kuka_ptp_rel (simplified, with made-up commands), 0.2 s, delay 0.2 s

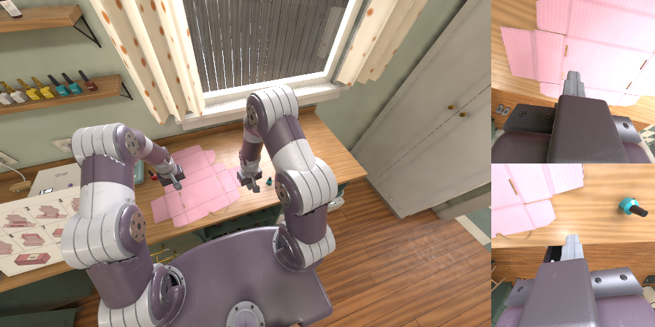R joints -7 26 25 116 -2 13 0, 366 -154 104, -1 -1 -100, 15 -99 1, 0. L joints -5 37 22 93 1 27 13, 467 154 100, 0 -1 -100, 15 -99 1, 0. Torso joints 807. Base. Camera 12 -22 813, 55 -18 -81, -31 -95 0

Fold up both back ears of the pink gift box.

R: PTP_REL {A1 -0.65, A2 7.76, A3 -3.22, A4 -10.42, A5 0.11, A6 5.88, A7 0.54}
L: PTP_REL {A1 3.21, A2 3.01, A3 -0.74, A4 -3.23, A5 0.03, A6 0.96, A7 -3.24}
L: GRIP(0.4)
